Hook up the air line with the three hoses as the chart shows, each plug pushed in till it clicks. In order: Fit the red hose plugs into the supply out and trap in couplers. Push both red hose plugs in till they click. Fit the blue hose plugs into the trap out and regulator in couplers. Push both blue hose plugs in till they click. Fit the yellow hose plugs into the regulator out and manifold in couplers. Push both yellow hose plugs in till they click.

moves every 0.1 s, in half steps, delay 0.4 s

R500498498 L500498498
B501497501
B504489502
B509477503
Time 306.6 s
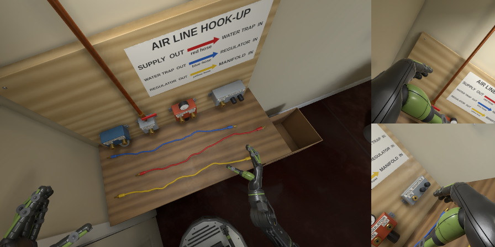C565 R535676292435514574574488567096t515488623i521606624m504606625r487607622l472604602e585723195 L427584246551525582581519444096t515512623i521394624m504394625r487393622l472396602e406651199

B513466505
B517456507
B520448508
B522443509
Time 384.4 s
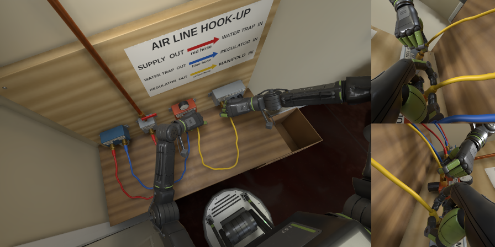C565 R525679350464579550409483462003t519535606i520559607m506545562r490543556l478542551e620600314 L489681334500592539410517460001t515464605i526442607m506454562r489457556l478458551e461665238

L500496502
Rt500512494i501488493 Lt502489494i501511494
R500498502t500504498i500496498 L500496500t500496498i500504498
R502496500t500499500i500501500 Lt500501500i500499500
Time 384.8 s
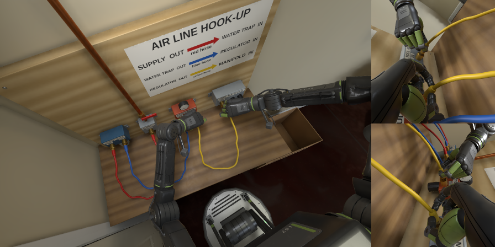C565 R525678350464579550409482462003t518535606i520559607m506545562r490543556l478542551e620600314 L489681334500592539410517460001t514464605i520441607m506454562r489457556l478458551e461664239

Rt501498500i501502500 Lt500503501i500497500
R500498498t500498500 L500496498502500500500
R502498489 L503498491507502503500t500501500
R503496483 L504498485513502506500
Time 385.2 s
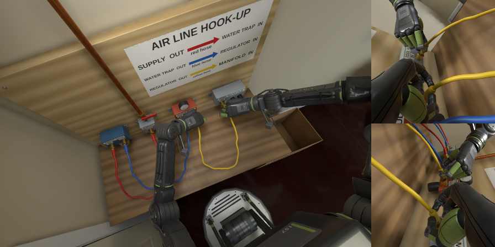C565 R525678350464579550409482462003t518534606i519560607m506545562r490543556l478542551e620600314 L490681334500592539410517460002t514464605i519441607m506454562r489457556l478458551e461664239

R505496481 L505496481519502507500t500500499
R505496479 L507496481524504508500
R505498479m500499504r500498504l500499503 L507500481524504510500
R505498479i499500500m500498507r500499503 L505500481522504508500t501501500m500501504r500501502l500501501
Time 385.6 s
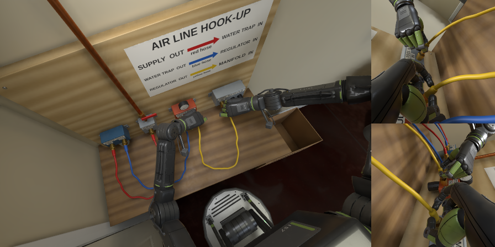C565 R525679350464579550409482462006t518533606i519562607m506545562r490543556l478542551e622600313 L490681334499591542409517462006t514467606i519438607m506454562r489457556l478458551e460666236

Rt499499500m500499508r500498507l501498506 L502498488513502504500t502501501i499500500m500502507r500502506l501502505
Ri499501500m500499507r500500504l501499503 Lt503501501m500502507r500501505l501502504
Rm500500505r500500504l500500503 L500498498m500501507r501503505l501502504
R499498496r500500502l500500502 Lm500500505r501502504l501501504
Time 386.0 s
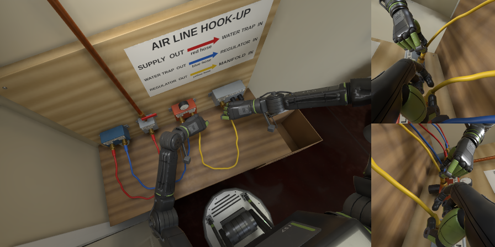C565 R527678346464579550409483462006t518532606i519562607m506544564r490542557l478541552e625602313 L491681331494582557407517467006t514467605i519438607m506454563r489457556l478458551e459672229

Rr500500502 Lt501500501m500500502
R499496496t500505500i500496500m500500501r500499503l501499503 Lt501496501i500504501m500500502r500499504l500500504
Rl501499502 Ll500500502
Ri500496500 Lt500496500i500505500
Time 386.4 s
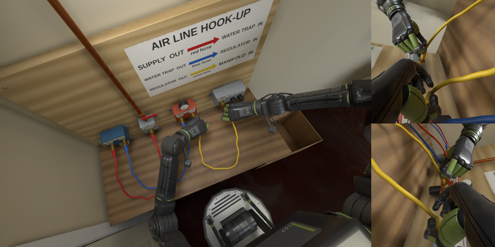C565 R527678345464579550409483462006t518532606i518563607m506543573r490542563l478540557e625602313 L491681331494580560407517468006t517468606i518438607m506457571r490460562l478461555e458673228

Ri500495500 Li501506500m500499501
Lt500498500i501506500
Rt500501500i501495500 Li501505500
Rt500496500i501495500 Lt500502499i501506498
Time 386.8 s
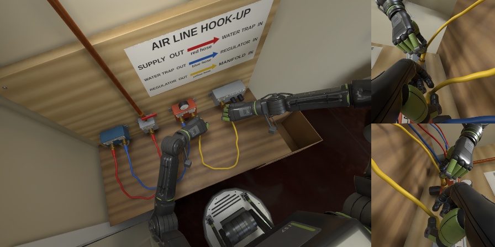C565 R527678345464579550409483462001t518536606i518560608m506543574r490541566l479539560e625602312 L491681331494580560407517468001t518465607i518441608m506457574r490460566l479461560e458673228

Ri501495500 Lt500497497i501506496m500500499r500500499
Ri501495499 Lt501488493i502512492m500500497r500500497l500499498
Rt500499500i501495498 Lt502481489i504517487l501500497
Ri500499499 Lt502481488i504518487m500500497r500500497
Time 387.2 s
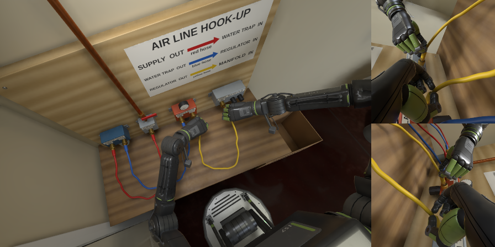C565 R527678345464579550409483462000t518537606i519555608m506543574r490541566l479539560e625602312 L491680330494580560407517468000t518465607i519445609m506456574r490460566l479461560e458673228

Rt501507497i501493495m500500499r500500499l500500499 Lt502481488m500500497r500500497l501499497
Rt500504500i500499499m500501500r500499500 Lm500500497l501500497
Rt500504501 Lm500500497r500500497
Rt500505498i500494497 L499498496i504518487m500500497r499500497l500500498
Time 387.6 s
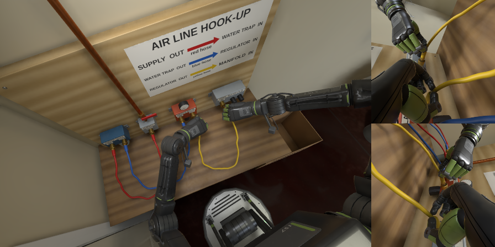C565 R527678345464579550409483462000t518533606i520552608m506543574r490541566l479539560e625602313 L491681331494580560407517468000t518464606i519447608m506456572r490460564l479461557e459673228

Rt501512493i502487491m500500497r500500497l501501498 Lm500500497l500500498
Rt502518488i504481486 Lm500500497r500499497
Rt503519488m500500497l501501497 Lm500500497r500499498l500499498
R498498502i504481486m500500497r500500497 L498498500r500499498
R495498507m500500497l500500498 L495498507m500499498r499499499
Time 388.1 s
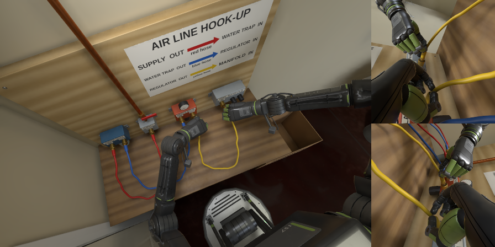C565 R527678345464579550409483462000t517536607i519553609m506544574r490540566l478539559e625602312 L491681331494580560407517468000t518463606i519447608m506456567r490460559l479460554e459673228

R494498513i505480485m500500497r500500497l500500498 L494498513l500499499
R492500522m500500497r500500497l500500498 L491500518r500499499
R491500528m500500497l500501498 L488500522r500498499
R491500530m500500497r500501497l500501498 L484500525
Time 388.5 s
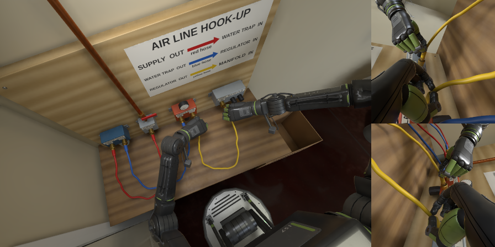C565 R527678345464579550409483462000t518536607i519552609m506544570r490540562l479540556e625602313 L491681331494580560407517468000t518463606i519447608m506456564r490459557l479459552e459672229

R491500532502500500500m500500497l500501498 L482500527
R492502534l500501498 L483500529
R492502534m500501498r500501499 L483502529
R493502528 L486500523502498502500
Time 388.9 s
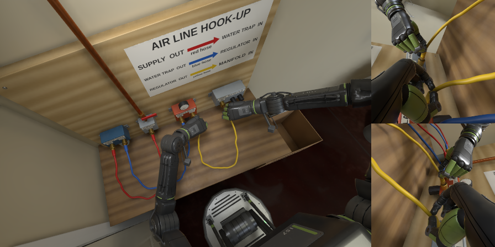C565 R526678346464579550409482461000t518536606i519552608m507544566r490540559l478540553e621601313 L491681332494580560407517468000t519463605i519447607m506455563r490457556l478459551e460671231

Rr500502499 Lt501481490
hold
L484500523
R495500521 L487500516
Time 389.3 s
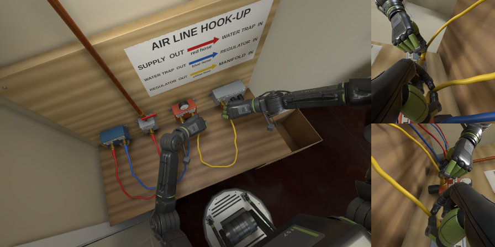C565 R526678347463579549410482461000t518536606i519552608m507545563r490541557l478542551e619600314 L491681333494580560407517469000t519463605i519447607m506455563r490457556l478459551e460671232

R498500511 L491500508
R500500502 L496500499
R503498493 L500498490
R504498489 L502498488
R502498488 L504498487
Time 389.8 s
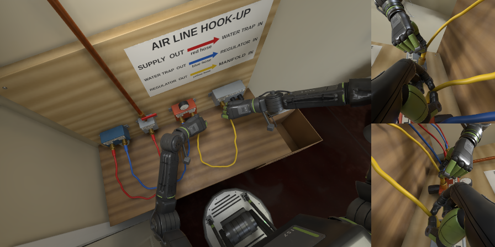C565 R526678347463579550410482461000t518535606i519552608m507545563r490543556l478542551e621600314 L491681333494580560407517468000t519463605i519447607m506455563r490457556l478459551e460671231

R502498488t503520487 L504498487
Lt502481488i504519487
Li504519486
Rt503521487
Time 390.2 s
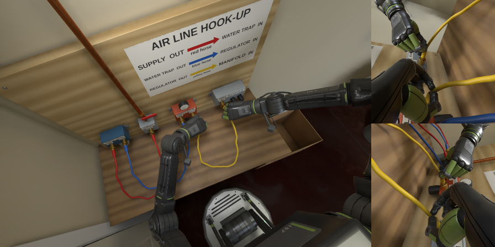C565 R526678346464579550409483461000t517535607i519552609m507545563r490543556l478542551e624602313 L491681332493579560407517468000t518463606i519446608m506455563r490457556l478459551e459672229

Ri505481484
L501496496
Rt503521486i505480483
hold
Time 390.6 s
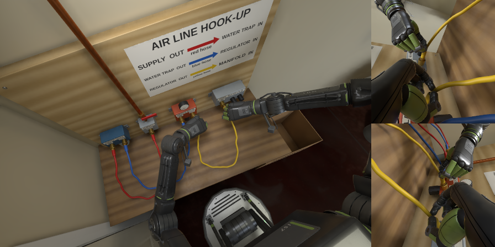C565 R526678346464579550409483461000t517536607i519552609m507545563r490543556l478542551e625602313 L491681332493579560407517468000t518463607i519446609m506455563r490457556l478459551e458673229

hold
L499496496
hold
hold
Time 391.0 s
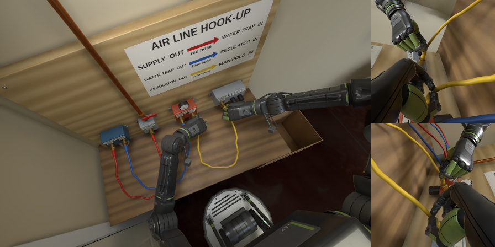C565 R526678345464578550409483461000t517536607i519552609m507545563r490543556l478542551e625602313 L491680332493580560407516468000t518463607i519446609m506455563r490457556l478459551e459672229

hold
L499498496
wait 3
L503498491
R502498489t502515490i503487488m500500502r500500501l500499501 L506498487t501487491i503513490m500500502r500501502l500500501
R504498487t500502496i500503495m500497504r500497503l501497503 L506498487t500500497i500498497m500501507r500504504l501501503
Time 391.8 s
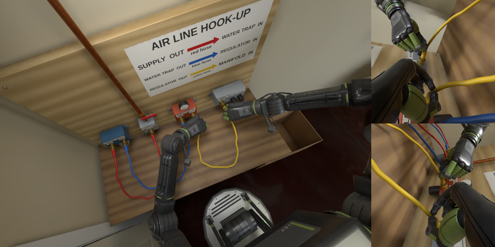C565 R526678345464578550409483461000t517536608i519552609m507545563r490543556l478542551e625602313 L491680332493580560407517468000t518463607i519447609m506455563r490457556l478459551e459672229

R504494485t500491500i498515498m500499509r500497507l501498507 L506494485t499510500i498486499m500500507r500502508l501502507
R505480479t500488499i498517499m500499506r500498508l501499505 L508480478t499513501i498484499m500501508r500501505l500501505
R506466477502502502500t500486501i498515501l500500503 L508466476504500501500t500513502i498486501r500500503l500501503
R503468479508504501500t500494500i499506501m500500504r500501503l500500502 L507468479509496507500t500506500i499494500m500501504r500500502l500500502
R501474480514506502500i500501500 L507476481516492511500t500501499i500499500r500500502
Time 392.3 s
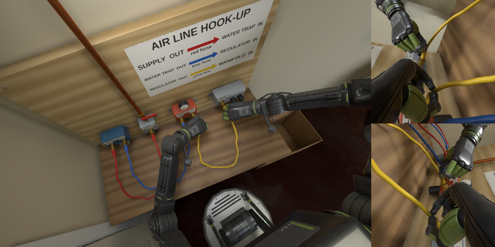C565 R527678345464579550409483462000t517537606i519554607m507543566r490541558l478540553e626602312 L491681331493580560407517467000t517464606i519444608m506456567r490459559l478459553e458673228

R501480480518510501500r500500501 L509480480521490515500r500500502
R505480479520512501500l500500501 L510482476523488516500r500500502l500500501
R506478475520512501500 L511482472523488516500
R505476471520512499500 L515482467521486517500
